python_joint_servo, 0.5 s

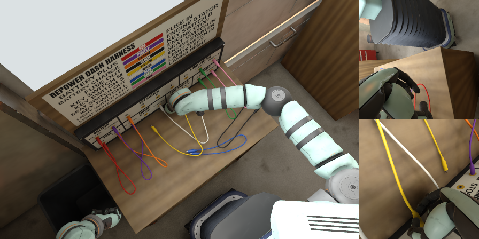R joints 89 29 -79 67 86 -77 -14, 644 -77 35, 42 -58 -70, 16 81 -57, 1, tips 15 29 90, 18 47 92, 6 38 53. L joints 58 103 -51 117 138 -70 -96, 445 344 144, 60 3 -80, 52 74 42, 10, tips 14 -23 90, 14 -56 91, 5 -36 63. Torso joints 208. Base. Camera 302 155 1075, 25 -18 -95, -59 -81 0
right.servo_j([1.548, 0.512, -1.375, 1.165, 1.507, -1.348, -0.241])
right.gripper.move(0.001)
right.move_thumb(0.015, 0.029, 0.090)
right.move_index(0.018, 0.047, 0.092)
right.move_middle(0.006, 0.038, 0.053)
left.servo_j([1.011, 1.796, -0.888, 2.041, 2.416, -1.216, -1.670])
left.gripper.move(0.010)
left.move_thumb(0.014, -0.023, 0.090)
left.move_index(0.014, -0.056, 0.091)
left.move_middle(0.005, -0.036, 0.063)
torso.move(0.208)
base.move(0.000, 0.000, 0.000)

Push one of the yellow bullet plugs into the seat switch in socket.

right.servo_j([1.547, 0.506, -1.372, 1.147, 1.506, -1.342, -0.257])
right.gripper.move(0.000)
right.move_thumb(0.018, 0.044, 0.083)
right.move_index(0.019, 0.032, 0.081)
left.servo_j([1.012, 1.794, -0.888, 2.040, 2.415, -1.217, -1.668])
left.move_middle(0.005, -0.037, 0.063)
